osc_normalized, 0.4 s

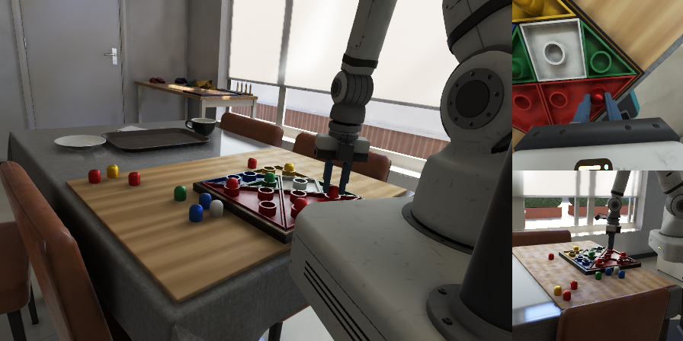R 395 -17 63, 0 0 -100, -34 -94 0, 26. Camera -200 398 321, 89 -33 -32, -32 -94 9

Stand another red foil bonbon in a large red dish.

[0.000, 0.001, -0.029, 0.000, 0.000, 0.000, 0.59]
